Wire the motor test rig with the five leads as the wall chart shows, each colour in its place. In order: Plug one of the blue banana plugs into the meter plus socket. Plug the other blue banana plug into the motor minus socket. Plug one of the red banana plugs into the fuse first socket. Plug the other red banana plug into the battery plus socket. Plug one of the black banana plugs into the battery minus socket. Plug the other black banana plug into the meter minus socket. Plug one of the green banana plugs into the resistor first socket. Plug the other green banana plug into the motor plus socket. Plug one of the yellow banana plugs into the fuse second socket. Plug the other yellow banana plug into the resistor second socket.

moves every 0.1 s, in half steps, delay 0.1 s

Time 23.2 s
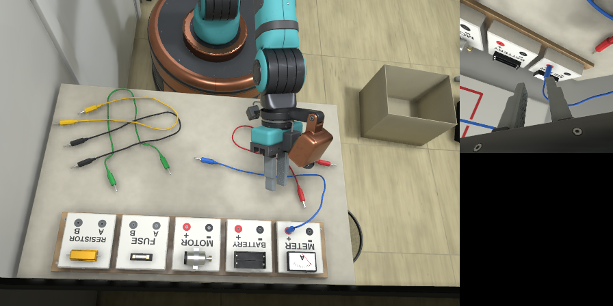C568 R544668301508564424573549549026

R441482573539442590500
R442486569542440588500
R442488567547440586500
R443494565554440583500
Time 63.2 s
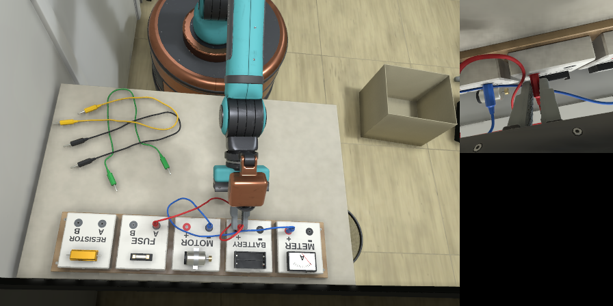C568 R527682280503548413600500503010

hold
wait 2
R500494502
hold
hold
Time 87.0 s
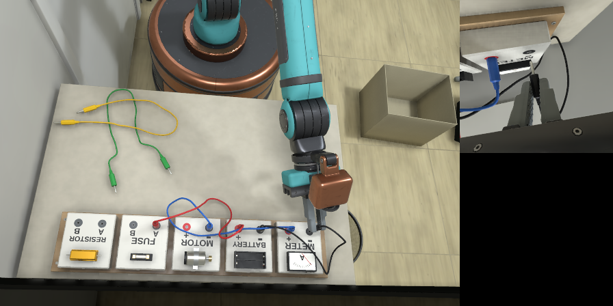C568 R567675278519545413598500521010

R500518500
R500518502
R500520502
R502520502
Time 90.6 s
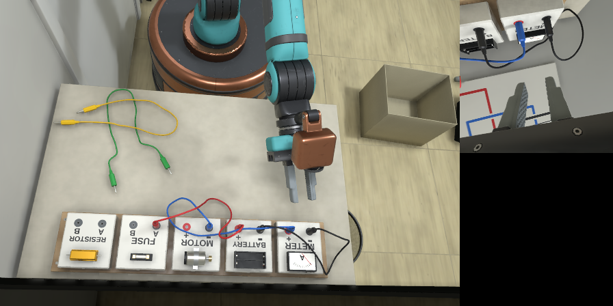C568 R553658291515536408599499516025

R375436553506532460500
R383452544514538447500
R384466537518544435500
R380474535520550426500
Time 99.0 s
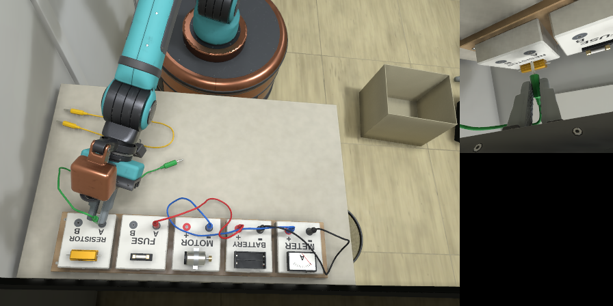C568 R456675281474548416596500470011

R501520502
R501520502
R501520502
R501520502502500499500
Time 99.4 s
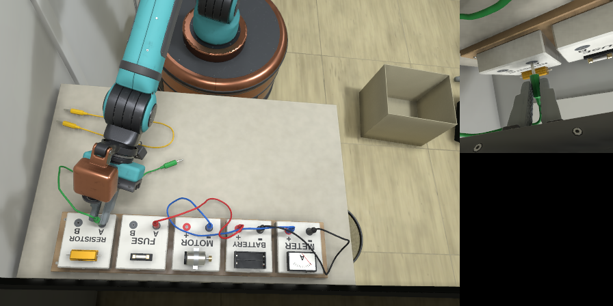C568 R456679282474548416596500471011

R500522500
R500524500504500499500
R500522500
R500520500
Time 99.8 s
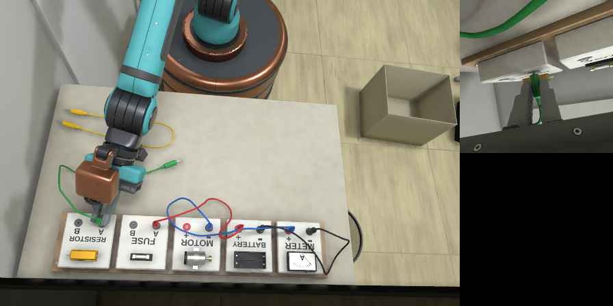C568 R456682282474548416596500471011

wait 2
R501506502504500499500
R501498502502500499500
R501496502
hold
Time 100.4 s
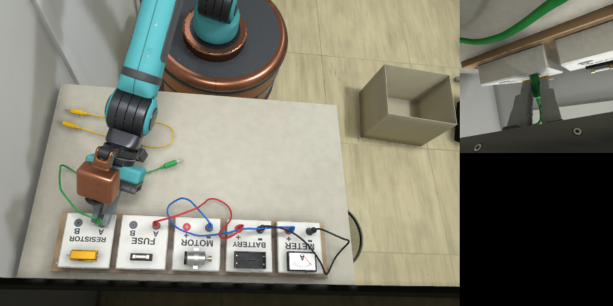C568 R456682282474548416596500471011

hold
R501496502500500500515
hold
hold
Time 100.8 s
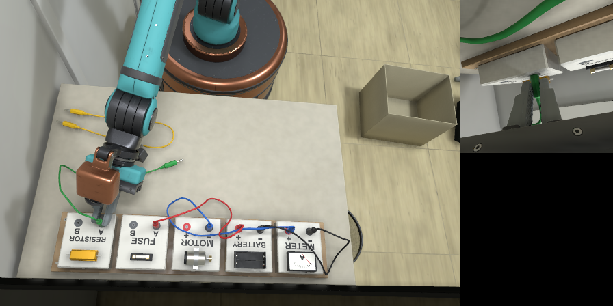C568 R456682282474548416596500471012

hold
R501494504
R505482517498500501500
R511464534
R517440562500500500500
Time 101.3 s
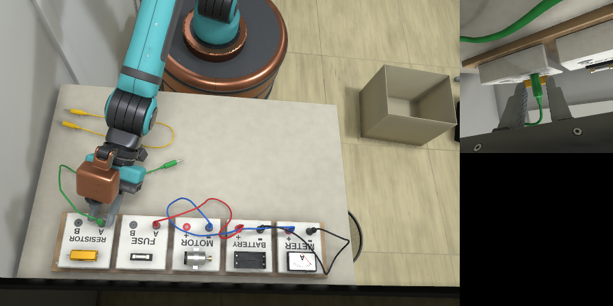C568 R456682282474548416596500471026

R522422587504500499500
R529406615511502496500
R532402637517502495500
R534404651525502492500
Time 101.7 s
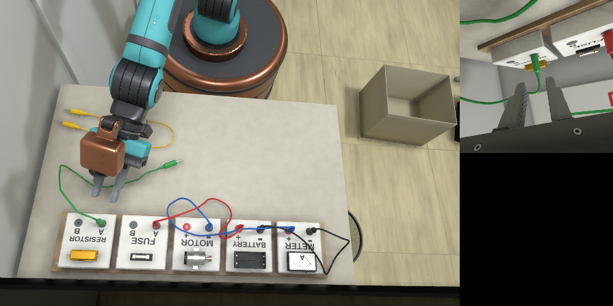C568 R459671294474550417595500470026

R535414657531502490500
R534436653536502489500
R530462640540502487500
R521494605534502489500
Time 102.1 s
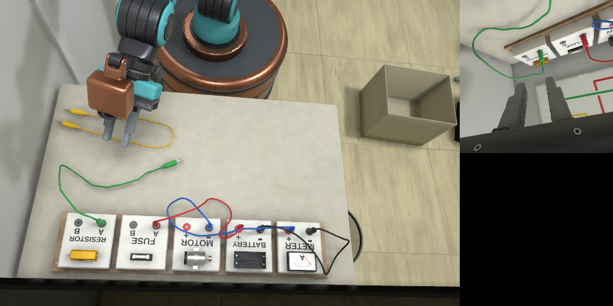C568 R465657319476563426595500469026

R513516567525500492500
R507522534515500495500
hold
hold
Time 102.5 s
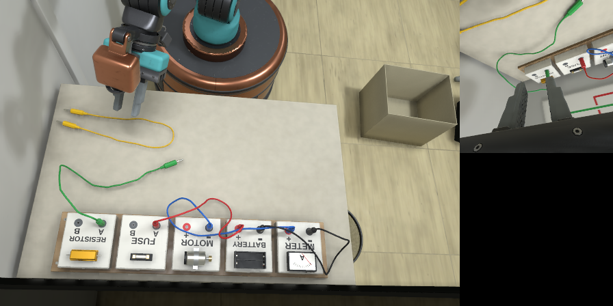C568 R468657333479574437595500469026

hold
R501498502
hold
R502500499504504494500
R502502493510510484500
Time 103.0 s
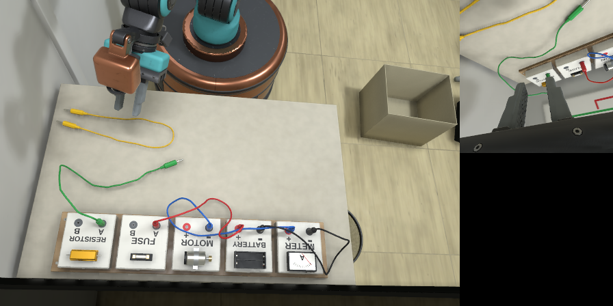C568 R468658333480576438595500469026

R504504488521522468500
R507508483532534451500
R512508480546544437500
R515510480557552428500
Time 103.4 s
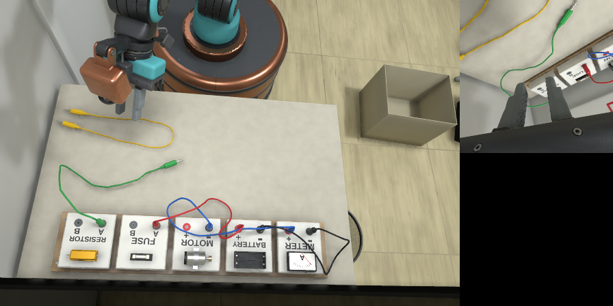C568 R469659331488586450589487456026

R519510480570556425500
R520512484578558427500
R519512486581552432500
R518514486581544441500
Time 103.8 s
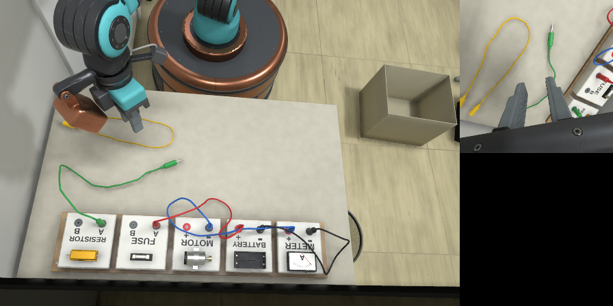C568 R472661327517598486561478424026

R514516488570532452500
R510518487553520467500
R505514491535510480500
R504506497519504489500
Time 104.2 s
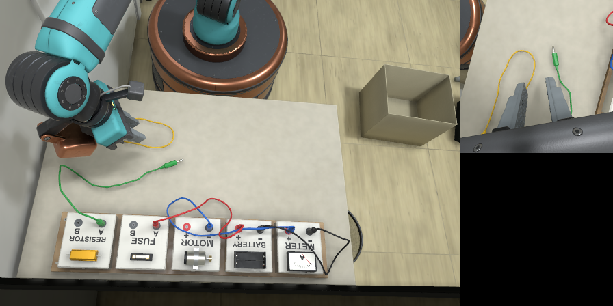C568 R474664325541590515542496409026

hold
hold
R500498500
hold
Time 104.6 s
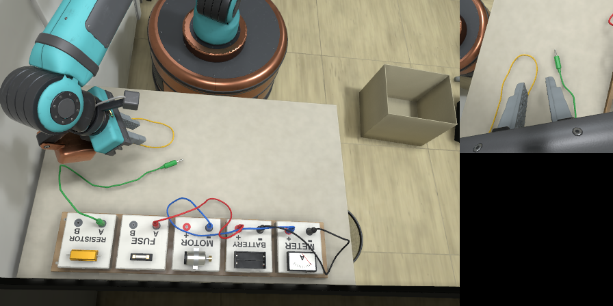C568 R474665325544587520541500409026

R503502499
R512522492
R525548483500502500500
R538574474
